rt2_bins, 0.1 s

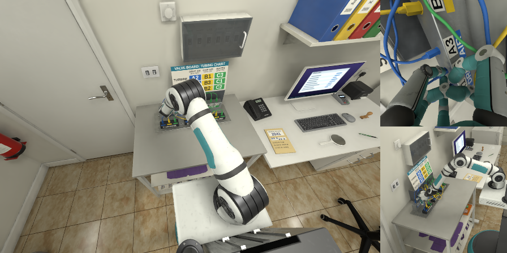R 798 179 947, 76 -9 -64, -10 96 -26, 15, tips 0 -7 144, 26 -9 108, 16 21 108, -8 11 145, 20 7 93. Base. Camera 14 173 1732, 58 -12 -81, -20 -98 0

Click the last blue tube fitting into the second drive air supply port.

0 128 128 129 131 128 128 236 128 128 128 128 128 128 128 128 128 128 128 128 128 128 128 128 128 128
